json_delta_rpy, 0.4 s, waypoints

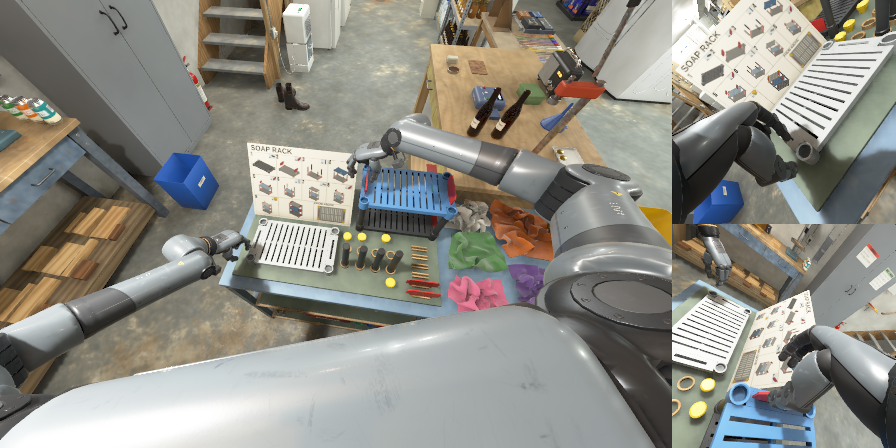R 622 -187 290, -2 3 -100, 56 83 1, 48, tips 17 15 123, 26 79 125, 6 79 124, -13 40 66. L 505 267 107, 0 0 -100, -78 62 0, 19, tips 16 -22 123, 26 -71 125, 6 -44 75, -13 -40 66. Base. Head -10 59. Camera 117 -12 856, 51 -9 -86, -17 -99 0

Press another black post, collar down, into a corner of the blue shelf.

{"right": {"position": {"x": -79.3, "y": 47.2, "z": -15.3}, "rotation": {"roll": -0.6, "pitch": -0.1, "yaw": -28.2}, "thumb": {"thumb_x": 0.1, "thumb_y": -0.1, "thumb_z": -0.2}, "index": {"index_x": -0.3, "index_y": 0.1, "index_z": 0.0}, "middle": {"middle_x": 0.0, "middle_y": 0.3, "middle_z": 0.0}, "ring": {"ring_x": -0.2, "ring_y": 0.2, "ring_z": -0.1}}, "left": {"position": {"x": -0.1, "y": 0.2, "z": 0.1}, "thumb": {"thumb_x": 0.1, "thumb_y": 0.0, "thumb_z": 0.0}, "index": {"index_x": -0.3, "index_y": -0.6, "index_z": 0.0}, "middle": {"middle_x": 0.0, "middle_y": 0.0, "middle_z": -0.3}, "ring": {"ring_x": -0.1, "ring_y": 0.1, "ring_z": 0.0}}, "head": {"pan": 0.2, "tilt": -0.1}}
